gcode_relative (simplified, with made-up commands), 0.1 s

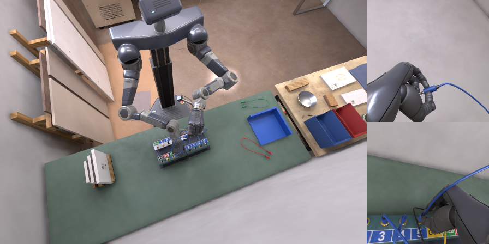R 636 -76 987, 12 27 -95, 92 -40 1, 0, tips 15 35 124, 16 53 126, 7 44 73, -10 40 64, -21 39 58. L 640 -60 1346, 68 -47 -56, -50 26 -83, 2, tips 18 -34 106, 18 -57 108, 7 -46 62, -10 -43 55, -22 -42 51. Base. Camera 821 -166 2131, -32 13 -94, 35 94 1

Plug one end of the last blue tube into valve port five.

T1 G91 G1 X0.1 Y0.0 Z-1.2
T2 G91 G1 X0.0 Y0.0 Z0.0 A0.0 B0.0 C0.0 S0.1
